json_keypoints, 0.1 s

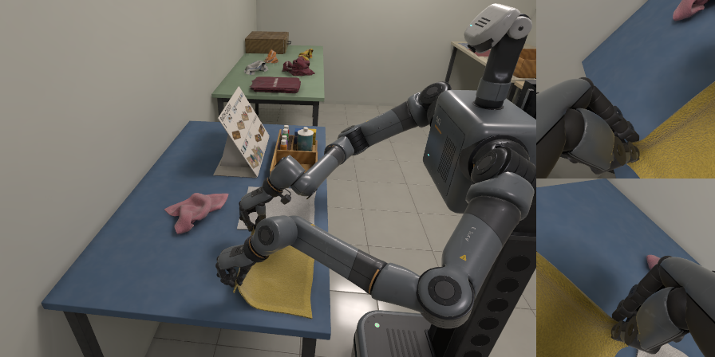R 645 37 80, 1 1 -100, 100 6 1, 0, tips 17 35 124, 24 52 125, 6 49 124, -14 43 56. L 659 257 79, 3 -1 -100, -99 11 -3, 0, tips 16 -36 124, 24 -52 125, 6 -51 125, -14 -43 57. Base. Camera 500 901 789, 9 -85 -52, -99 -11 -1
{"right": {"points": [644.0, 35.1, 200.2, 635.5, 36.1, 80.1, 655.5, 37.2, 80.4], "thumb": [16.7, 35.3, 124.2], "index": [23.9, 52.1, 125.4], "middle": [5.6, 49.1, 124.4], "ring": [-13.5, 42.6, 56.1]}, "left": {"points": [656.1, 258.5, 199.1, 649.5, 258.3, 78.8, 669.4, 256.2, 79.4], "thumb": [15.9, -35.7, 124.4], "index": [23.9, -51.9, 125.4], "middle": [5.6, -51.3, 124.7], "ring": [-13.6, -43.1, 56.5]}, "base": [0.0, 0.0, 0.000]}

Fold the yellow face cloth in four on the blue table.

{"right": {"points": [632.1, 35.0, 214.0, 623.7, 35.7, 93.9, 643.6, 36.9, 94.2], "thumb": [20.1, 65.4, 111.4], "index": [22.9, 33.6, 118.2], "middle": [5.6, 37.2, 117.3], "ring": [-13.4, 42.2, 56.8]}, "left": {"points": [644.3, 261.0, 212.8, 637.8, 261.1, 92.6, 657.7, 258.9, 93.2], "thumb": [20.1, -66.7, 110.6], "index": [22.9, -34.5, 118.5], "middle": [5.6, -39.6, 117.9], "ring": [-13.5, -43.2, 56.6]}}
